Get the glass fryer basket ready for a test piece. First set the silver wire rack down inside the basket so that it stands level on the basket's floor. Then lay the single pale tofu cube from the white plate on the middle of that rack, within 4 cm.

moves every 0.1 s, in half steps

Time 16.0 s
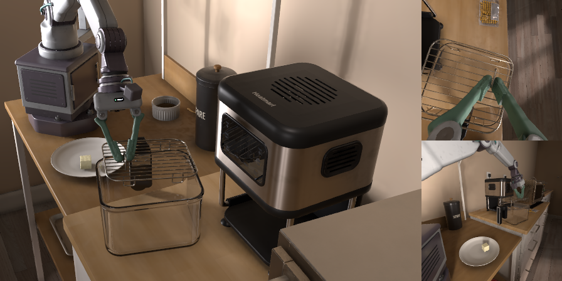C530 R464640472512588455404499473003

R497566500500500503500
R500570500
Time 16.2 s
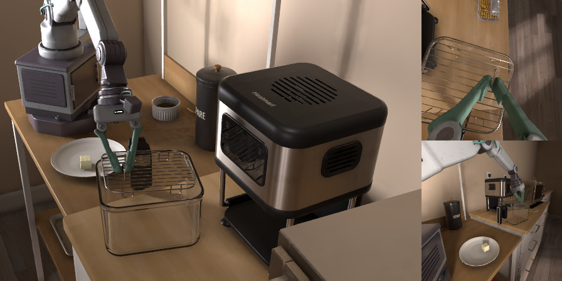C530 R463647471511588455404498473003

R500572500500502503500
R500572500
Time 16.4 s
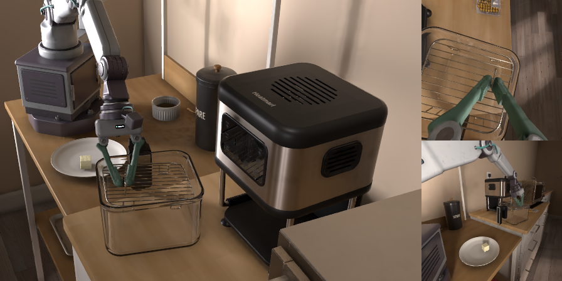C530 R463653472511588455404498473003

R500572500499500501500
R500570500499500501500
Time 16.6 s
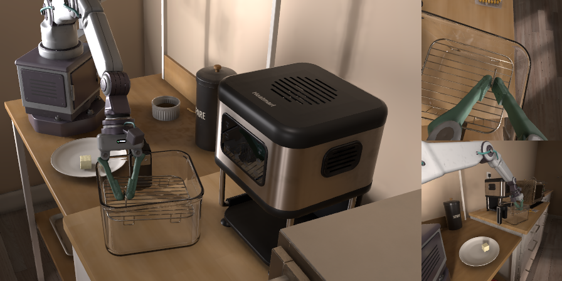C530 R463663472509588454404497474003

R500564500499500501500
R501550499499500501500
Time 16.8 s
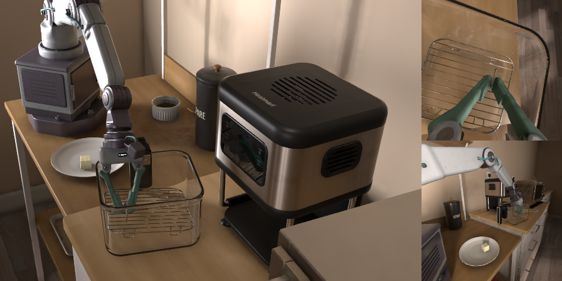C530 R463670472509588454404496474003

R501534499
R500524500
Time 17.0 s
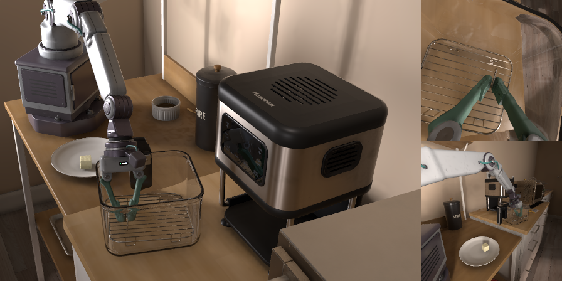C530 R463674471508588454404495474003

R499518501
R500510500
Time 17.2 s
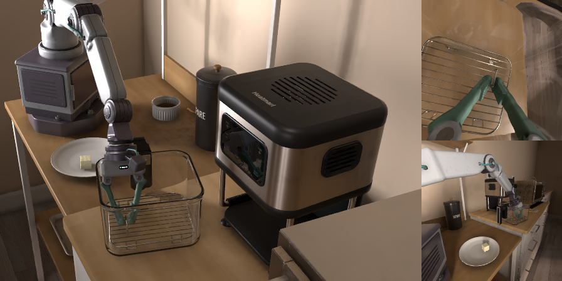C530 R463676471509588453404496474003

R499508501501500501500
hold
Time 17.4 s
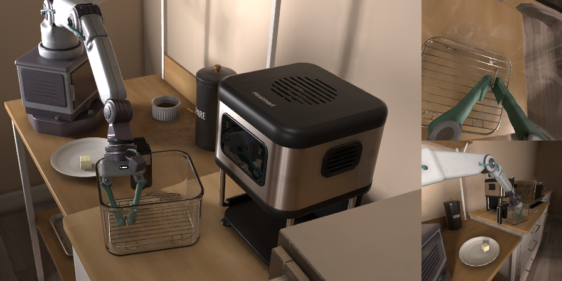C530 R463676471509588453404496474003

hold
R500502503
R500498503501500501511
